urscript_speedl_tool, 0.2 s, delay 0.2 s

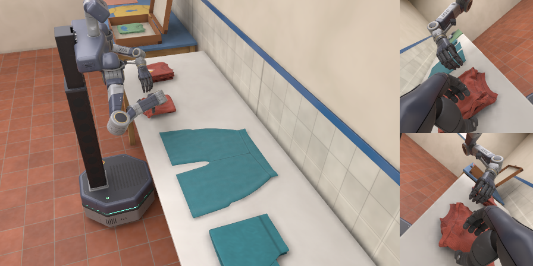R -265 1146 1702, -9 96 27, -31 -28 91, 44, tips 15 17 124, 21 76 125, 4 76 125, -13 77 122, -28 78 110. L -338 1149 1913, 9 96 -26, -31 28 91, 43, tips 15 -18 124, 21 -76 125, 4 -76 125, -13 -77 122, -28 -78 109. Base. Camera 1226, 1 62 79, 100 -1 0

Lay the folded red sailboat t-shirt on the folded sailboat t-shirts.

speedl(in_tool([0.010, 0.034, 0.028, 0.14, -0.01, -0.01]), a=5) # right
rq_move(134) # right
set_thumb([0.000, 0.000, 0.000]) # right
set_index([0.000, 0.000, 0.000]) # right
set_middle([0.000, 0.005, 0.000]) # right
set_ring([0.000, 0.000, 0.000]) # right
set_little([0.000, 0.007, -0.002]) # right
speedl(in_tool([0.008, -0.043, 0.023, -0.10, 0.01, 0.00]), a=5) # left
rq_move(154) # left
set_thumb([-0.002, -0.006, 0.000]) # left
set_index([0.000, 0.005, 0.000]) # left
set_middle([0.000, 0.005, 0.000]) # left
set_ring([0.000, 0.008, 0.000]) # left
set_little([0.000, 0.006, 0.000]) # left
set_base([0.000, 0.000, 0.00])
